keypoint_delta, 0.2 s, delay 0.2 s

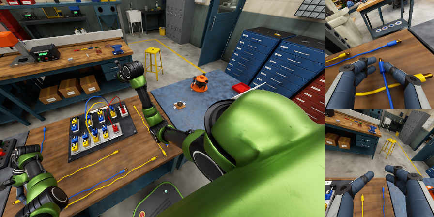R -232 385 644, -16 44 89, 86 -38 34, 24, tips 0 -21 145, 12 20 147, -12 20 146. L -657 706 13, 43 51 -74, -89 36 -26, 15, tips 0 16 146, 12 -16 146, -12 -16 147. Base. Head -38 48. Camera 732, 0 75 66, 100 0 0

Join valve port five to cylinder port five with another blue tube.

R500500500496502498504498501t500500500i500501499m500500501 L501506501498501499506498502t500500500i500500501m500500500 B500500500 E501500
